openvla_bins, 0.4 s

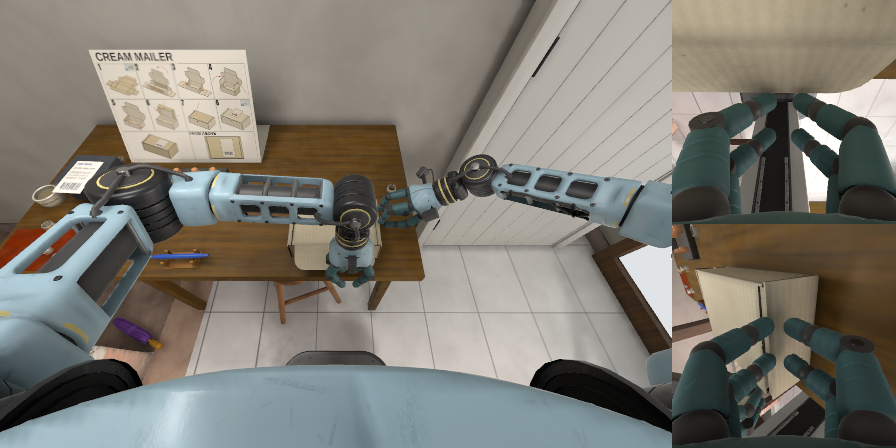R 124 -18 621, -75 35 56, 66 40 64, 7, tips 18 -15 131, 19 8 128, -19 7 128, -19 -15 130. L 29 113 549, 0 66 75, 100 0 0, 12, tips 18 15 131, 19 -14 130, -19 -15 131, -19 15 131. Base. Head 0 58. Camera 581, 0 -53 -85

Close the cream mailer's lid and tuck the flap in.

128 128 128 128 128 128 0 128 128 128 128 128 128 128 128 128 128 128 128 127 124 134 127 128 128 36 128 129 128 128 127 128 128 128 128 128 128 128 128 128 128 128 128
